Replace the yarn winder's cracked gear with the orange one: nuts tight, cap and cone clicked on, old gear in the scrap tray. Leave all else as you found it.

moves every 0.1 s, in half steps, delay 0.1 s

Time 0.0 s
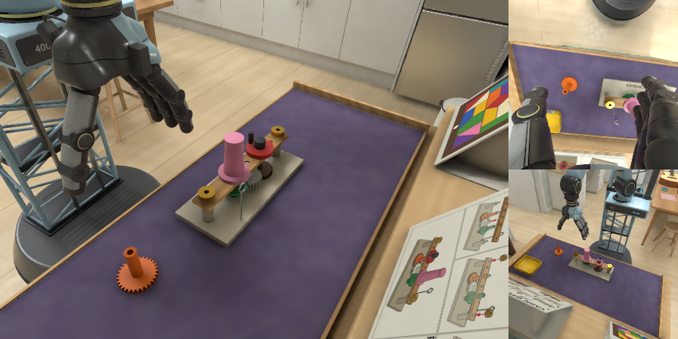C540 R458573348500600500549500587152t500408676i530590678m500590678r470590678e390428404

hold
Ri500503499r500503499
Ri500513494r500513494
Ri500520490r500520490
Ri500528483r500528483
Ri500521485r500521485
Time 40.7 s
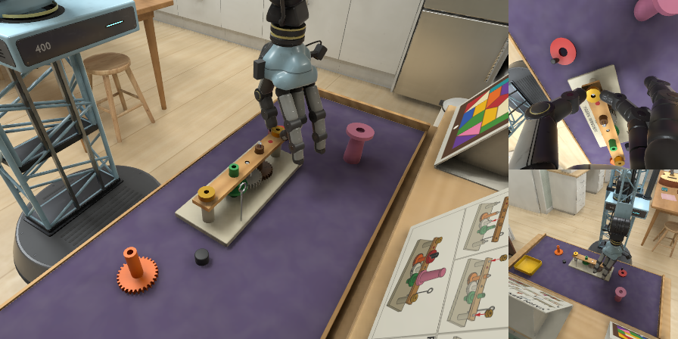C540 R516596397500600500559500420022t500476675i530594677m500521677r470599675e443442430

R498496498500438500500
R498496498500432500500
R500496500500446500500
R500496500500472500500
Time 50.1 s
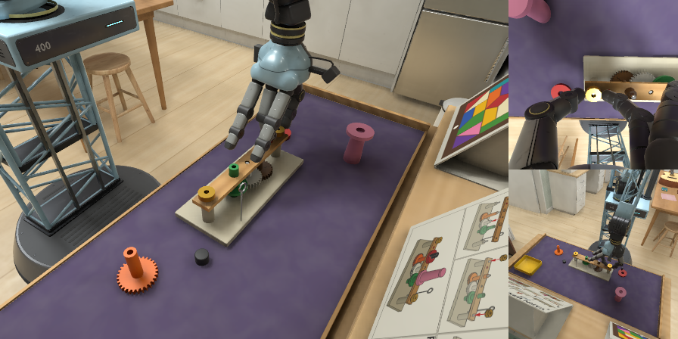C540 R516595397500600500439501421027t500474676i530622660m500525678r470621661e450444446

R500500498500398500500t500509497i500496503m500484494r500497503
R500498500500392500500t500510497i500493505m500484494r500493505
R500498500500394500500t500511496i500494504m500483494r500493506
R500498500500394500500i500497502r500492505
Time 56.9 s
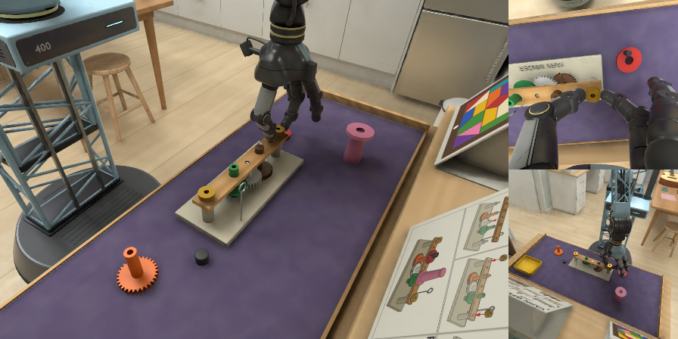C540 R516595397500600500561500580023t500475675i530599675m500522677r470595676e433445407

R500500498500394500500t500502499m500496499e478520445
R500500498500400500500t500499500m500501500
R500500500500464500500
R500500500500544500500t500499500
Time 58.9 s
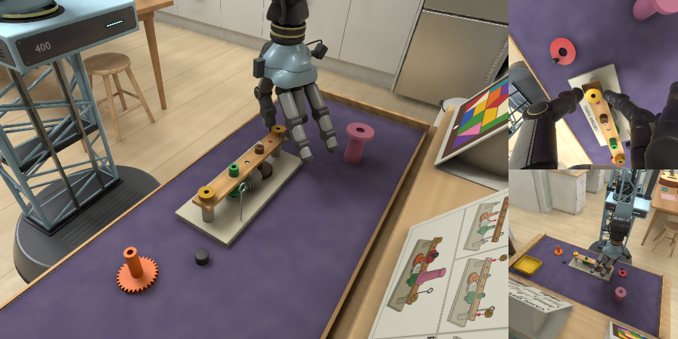C540 R516595397500600500539500408032t500471676i530625657m500527678r470622660e445442434

R500500502500604500500
R500500502500604500500t500502500m500498500r500502498
R500500500500604500500t500505500m500495500e517506540
R500500500500600500500t500502500m500499500
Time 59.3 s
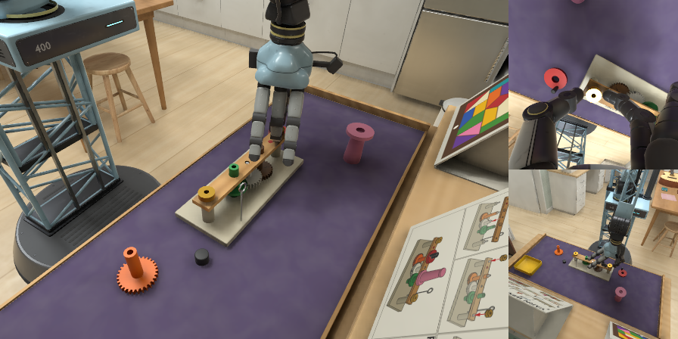C540 R516595397500600500474500403032t500471676i530625657m500527678r470625657e448443441

R500502500500538500500t500504499i500499501m500495499r500498502
R500500502500456500500t500507497i500496503m500490496r500493506
R500500498500406500500t500512496i500492507m500482494r500493506
R500500498500394500500i500493506m500482494r500492506
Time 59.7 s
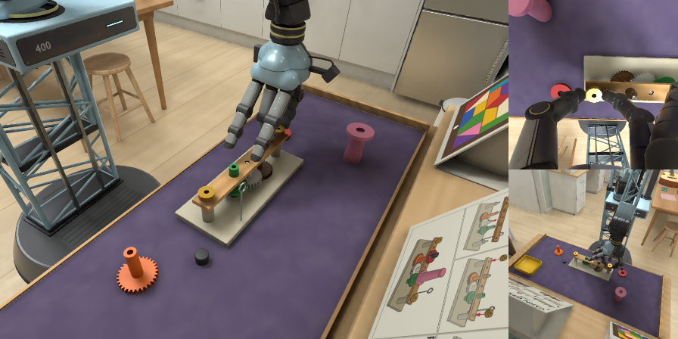C540 R516595397500600500449500414025t500476675i530623658m500524678r470623659e449443443

R500498500498394500500i500492506r500492506
R500498500498394500500i500492506r500492506
R502498500500394500500i500492505r500492505
R502498500500394500500i500492505r500492505
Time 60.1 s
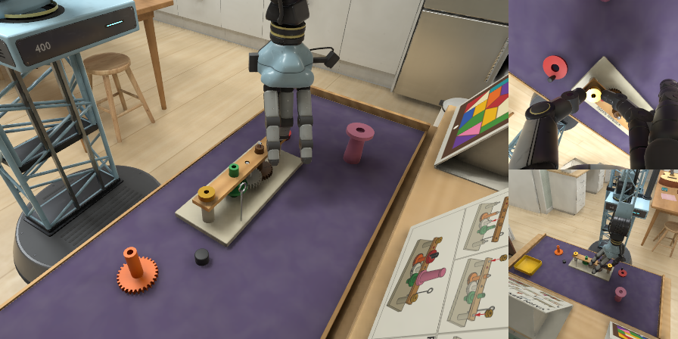C540 R516595397500600499523499403023t500476675i530613666m500523677r470613666e445442435

R500498500500396500500i500492505r500492505
R500500500500396500500t500511496i500492505r500492505
R500500500500396500500r500492504
R500498500500396500500
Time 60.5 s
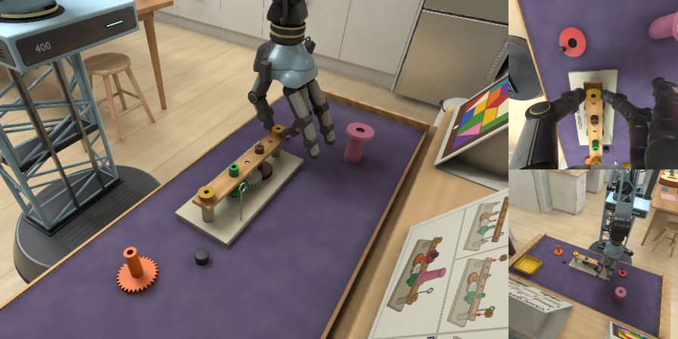C540 R516595397500600499583500445023t500476675i530604672m500522678r470603672e441442426

R500500500500396500500r500496502
R500500500500394500500r500496502
R500500500500394500500
R500500500500396500500
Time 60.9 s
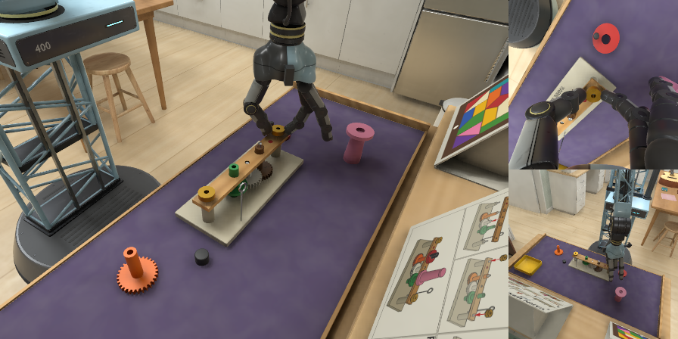C540 R516595397500600500599500517023t500476675i530601674m500522678r470597676e437443417

R500500500500396502500
R500500500500396502500
R500500500500396500500
R500500500500396500500t500508497m500488496e476518445
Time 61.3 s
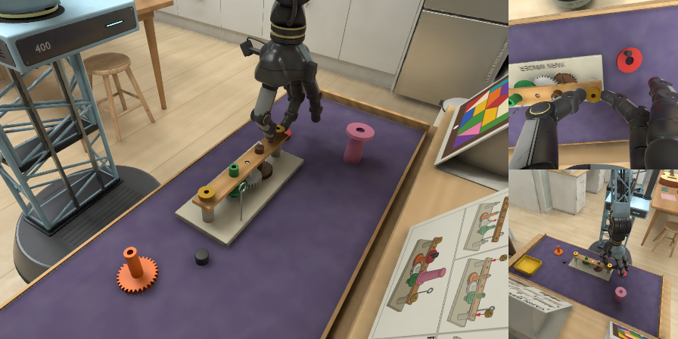C540 R516595397500600500553500585023t500476675i530600674m500522678r470595676e433446405

R500500500500394500500t500503499m500496499
R500500500500398500500t500499500m500501500
R498500500500430500500
R498500500500470500500t500499500
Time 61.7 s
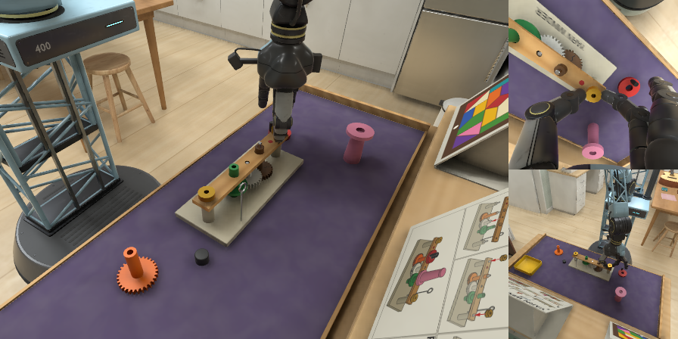C540 R517595397500600500490500599025t500475675i530600674m500524678r470595676e429449397

Rt500499500m500500499
Rt500498500m500501500
Rt500498500m500502500
hold
R500500500500516500500i500504497m500501500r500506497
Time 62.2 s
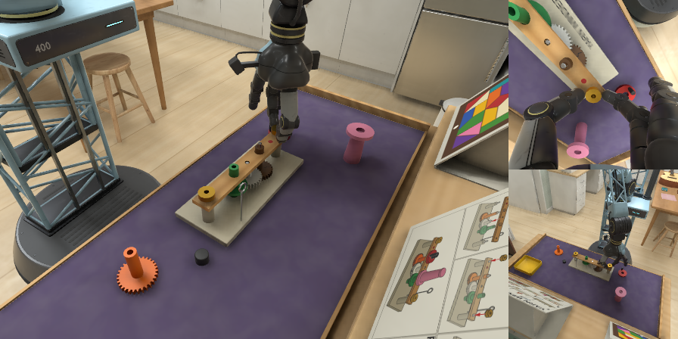C540 R516595397500600500477500597029t500473676i530600674m500525678r470595676e428450395

R500500500500554500500t500499500i500513491r500517491
R500500500500588500500i500518488r500522486
R502498502500604500500t500499500i500516489r500519487
R500498500500606500500i500512491m500501500r500513490
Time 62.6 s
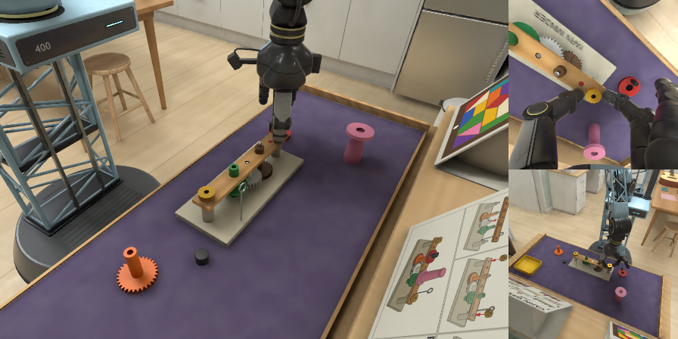C540 R516595397500600500510500599031t500472676i530611667m500526678r470609669e430448399

R500500500500604500500i500507494r500509493
R500500500500604500500
R500500500500604500500i500502498
R500498500500604500500r500501499
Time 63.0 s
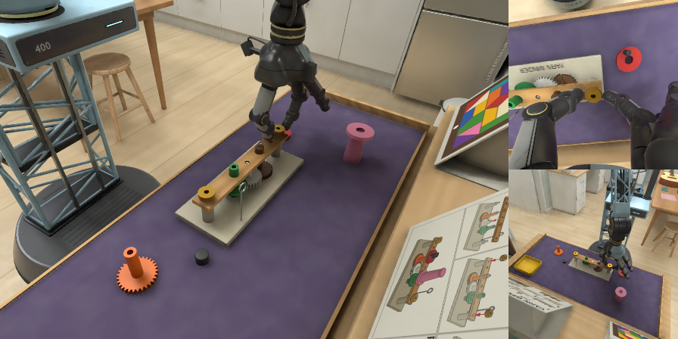C540 R516595397500600500576500565032t500471676i530623658m500527678r470623658e435445409

R500498500500604500500i500501499
R500500500500604500500
R500500500500604500500
R498500502500604500500
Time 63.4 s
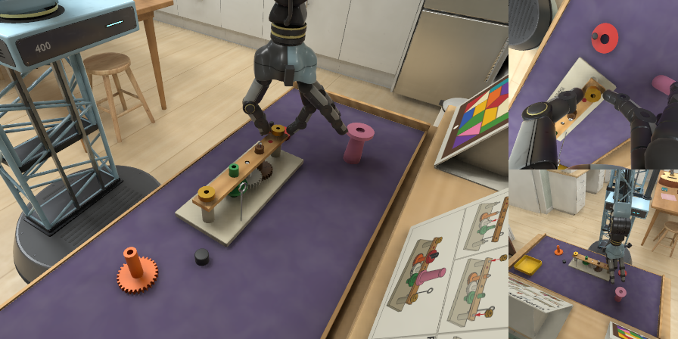C540 R516595397500600500599500486033t500471676i530624657m500527678r470624657e440443421

R500498502500604500500
R500500500500604500500
R500500500500604498500
R500500500500604500500
